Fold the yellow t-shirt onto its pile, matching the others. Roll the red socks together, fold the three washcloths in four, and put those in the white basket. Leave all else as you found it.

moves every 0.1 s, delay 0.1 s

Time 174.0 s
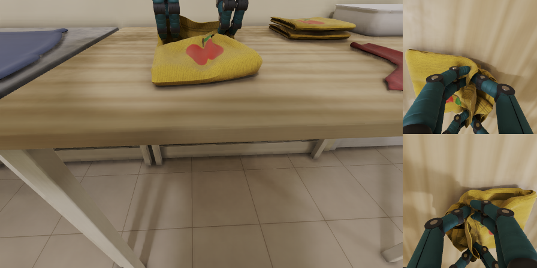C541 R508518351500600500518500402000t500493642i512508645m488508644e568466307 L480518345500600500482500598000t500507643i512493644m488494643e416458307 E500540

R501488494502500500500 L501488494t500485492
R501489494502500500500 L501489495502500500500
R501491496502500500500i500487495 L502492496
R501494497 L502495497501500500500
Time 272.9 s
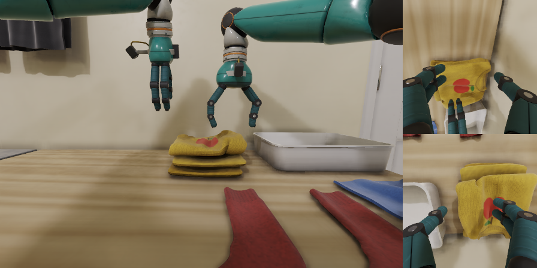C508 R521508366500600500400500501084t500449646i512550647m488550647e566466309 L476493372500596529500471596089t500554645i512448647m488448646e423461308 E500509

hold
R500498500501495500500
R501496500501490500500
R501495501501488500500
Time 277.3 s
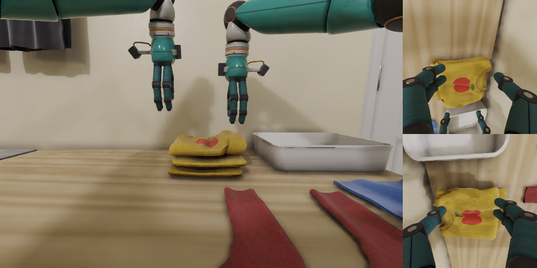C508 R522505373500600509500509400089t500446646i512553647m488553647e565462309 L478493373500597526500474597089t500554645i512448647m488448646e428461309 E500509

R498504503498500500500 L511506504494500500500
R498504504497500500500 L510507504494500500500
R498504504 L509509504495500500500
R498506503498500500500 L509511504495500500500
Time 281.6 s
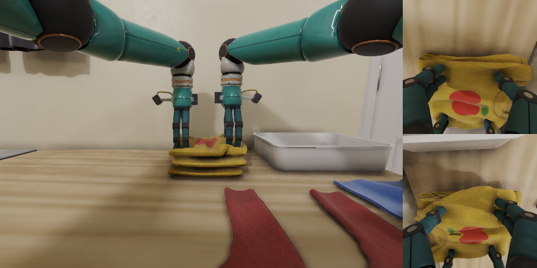C508 R521522375500600500500500400090t500446646i512553647m488553647e557470310 L488522376500600500500500600090t500554645i512447646m488447647e454469309 E500509

Li500500501
Lt500500501
R500502500
R500502499t500500499 L500502499m500500499
R500502498 L500502498i500499500m500498499
R500502497m500501500 L500502497t500496500i500501500m500501500
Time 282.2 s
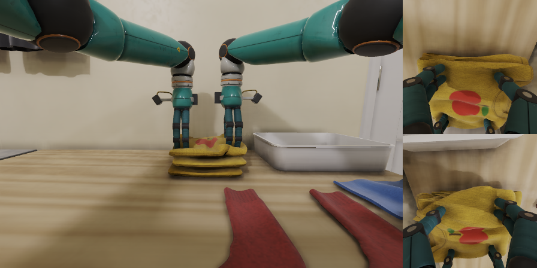C508 R521522375500600500500500400090t500445645i512553647m488553647e557470310 L487522375500600500500500600090t500554646i512447647m488447647e453469309 E500509

R501502497t500501500 L500502497t500492500i500504500m500503500
R501501497 L500501497t500491500i500504500m500504501
R501502497 L500502497t500495500i500502500m500502500
R500502497t500501501i500501499 L500502497
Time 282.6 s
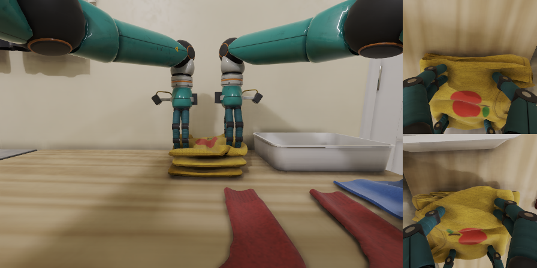C508 R521522373500600500500500400090t500445645i512552647m488552647e560471310 L487522374500600500500500600080t500548646i512451647m488451647e449470310 E500509

R500502497m500502500 L500502497
R500502496t500502501i500502499 L500502497
R500502496i500502500 L500502496
R500502497i500502500 L500502496
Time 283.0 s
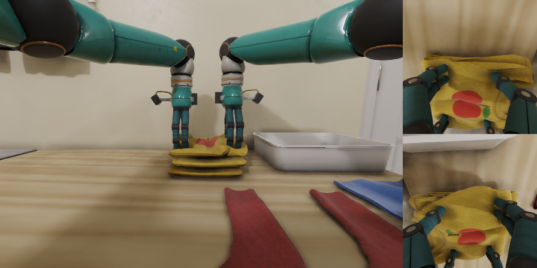C508 R521522372500600500500500400090t500445645i512552646m488552647e561471310 L487522373500600500500500600079t500548646i512453647m488452647e448471310 E500509

R500501497 L500501497
R501501497 L501502497t500500499
R501502497m500502500 L501502496
R500502497 L500502496
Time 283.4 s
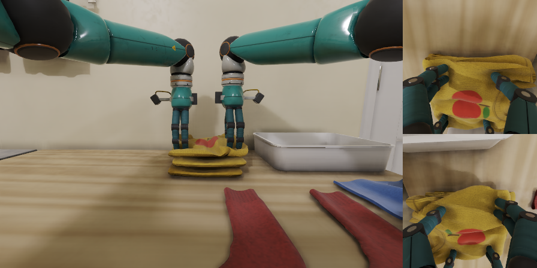C508 R521522371500600500500500400090t500446646i512553646m488553647e563472309 L487522372500600500500500600078t500548646i512453647m488453647e446471310 E500509

R500501497i500501501 L500502497t500499500i500499500m500499500
R500502498m500502500
Rm500502500
Li500499500m500499500
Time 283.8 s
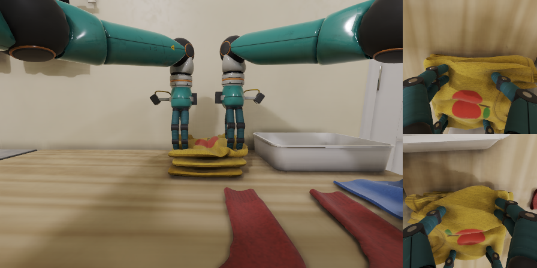C508 R521523370500600500500500400090t500446646i512553647m488553647e564472309 L487522371500600500500500600078t500549645i512453647m488453647e444472310 E500509

R500501500 Lt500498500
hold
Li500499500m500499500
R500499500 L501499499
R500495500 L501495499500500501500
R500488500t500501500i500500499 L501488500
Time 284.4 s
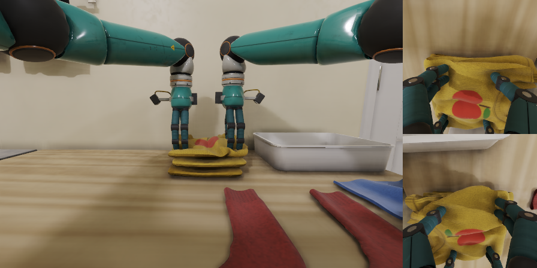C508 R521522370500600500500500400090t500446646i512553647m488554647e564472309 L487522371500600500500500600077t500548645i512454647m488453647e444472310 E500509

R501481500t500499500m500500499 L501481500
R500476500t500499500m500499500 L501476500t500502500i500499500
R500475499499500500500 L500475500t500507500i500494500m500494500
R501475498 L500475498
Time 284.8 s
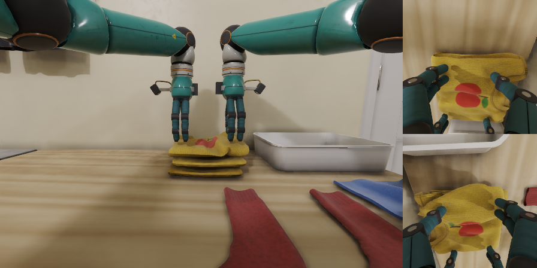C508 R521513370500600500500500400090t500446646i512553646m488554646e562467309 L488513371499600500500500600078t500548645i512453647m488452647e446466310 E500509

R502476497m500499500 L499476496
R503475495 L497475494m500498500
R504476492 L496476491
R504476489e511485498 L495476489
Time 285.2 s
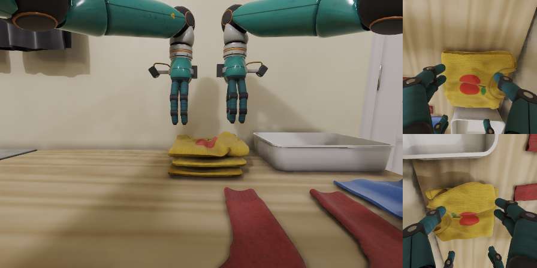C508 R522504369500600500500500400090t500446646i512553646m488553647e563463309 L487504369499600500500500600089t500554645i512448647m488447647e445462310 E500509

R504477487e515483497 L495477487e486487498
R505477486e516483496 L494478485e483484497
R506479486e515483495 L494480485e483484497
R505484488e513486495 L495484487e486486497
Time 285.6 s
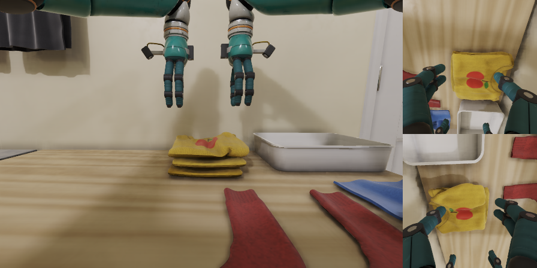C508 R524494363500600500500500400090t500446646i512553646m488553646e569456308 L485494364499600501500499600089t500554645i512447647m488447647e438456309 E500509

R503489492e509490496 L496489491e490490498
R502495496e505495498 L498495496e495495499
L499498499
hold
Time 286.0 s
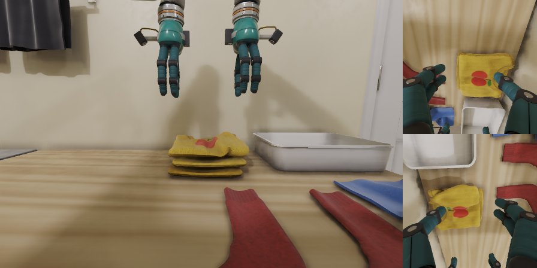C508 R525488360500600500500500400090t500446646i512553646m488553647e573451306 L483488360499600500500500600089t500554645i512447647m488447647e433452308 E500509

L500501500
hold
B494499500
B482496500
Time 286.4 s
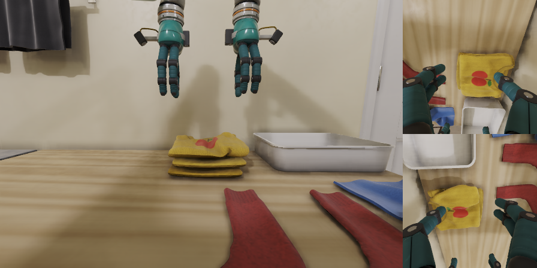C508 R525489360500600499499499400090t500446646i512553646m488553647e573451305 L483489359499600500500500600089t500554645i512447647m488447647e434452307 E500509

R500498497 B467493500
B454491500
B447490500
B448490500
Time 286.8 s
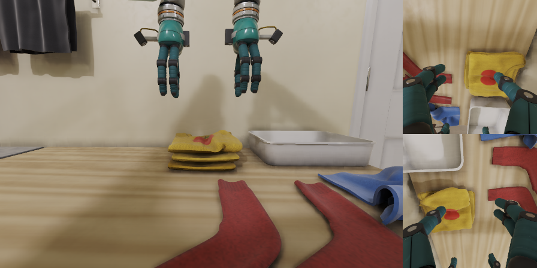C509 R530487354500600499499499400090t500446646i512553646m488553646e577450300 L488487354499600500501500600089t500554645i512447647m488447647e438450303 E500509

B454491500
B464493500
B478496500
hold
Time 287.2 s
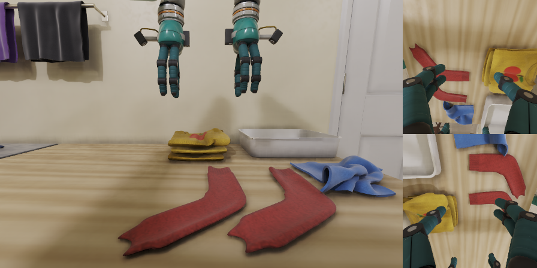C508 R520491354500600500500500400090t500446646i512553646m488553646e567454302 L478491354499600500500500600089t500554645i512447647m488447647e428454303 E500509

hold
hold
hold
hold
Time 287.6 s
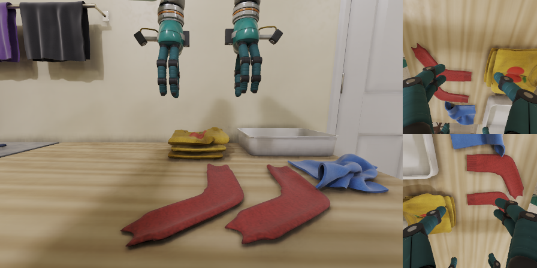C509 R526492362500600499500499400090t500446646i512553646m488553647e574454308 L484492362499600500500500600089t500554645i512447647m488447647e435455309 E500509

hold
hold
hold
hold
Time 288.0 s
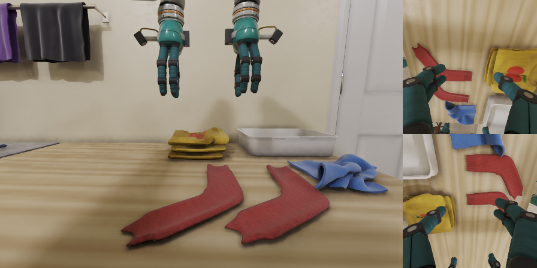C508 R526492361500600499500499400090t500446646i512553646m488553647e574454308 L484492361499600500500500600089t500554645i512447647m488447647e435455310 E500509

E500501
E500510
E500526
E500537
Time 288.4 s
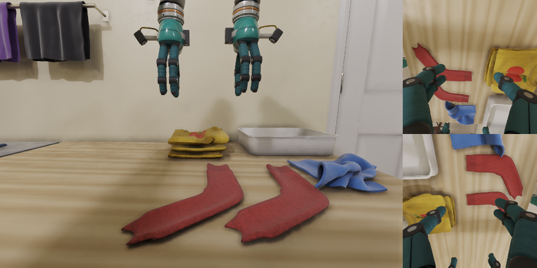C509 R526491361500600499500499400090t500446646i512553646m488553647e574454308 L484492361499600500500500600089t500554645i512447647m488447647e435455310 E500509

E500532
hold
hold
hold
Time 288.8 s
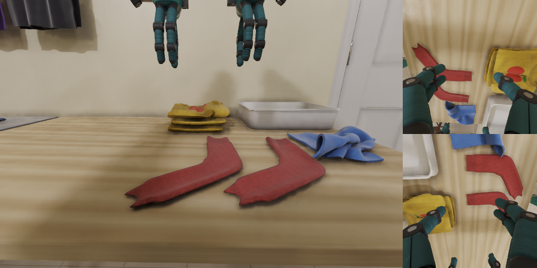C516 R524485358500600499500499400090t500446646i512553646m488553646e571448305 L482485358499600500500500600089t500554645i512447647m488447647e432449306 E500517

hold
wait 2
R502501500t500501499i500498500m500499500 L502500497500502500500t500499500i500501500m500501500
R505502499t500504500i500496501m500496500e506498499 L505500492500503500500t500497500i500503500m500504500e496497499
R509504498t500503500e511499498 L508500486500506500500t500493500i500504500e494493498
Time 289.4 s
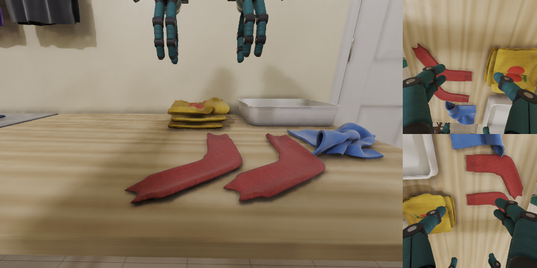C517 R524485358500600499500499400090t500446646i512553646m488553646e572448305 L482485357499600500501500600089t500554645i512447647m488447647e432448306 E500517

R512506497499501500500t500505500i500495500m500496500e514501498 L512501481500509500500t500497500i500503500m500502500e494491497
R516510497t500511500i500490500m500491500 L516504475499512500500t500497500i500505500m500505500e495489497
R518510497499501500500t500502500i500496500m500495500 L518505472499513501500i500505500e497491497
R518512496499502500500t500501500i500495500m500495500 L519505470499514500500t500498500
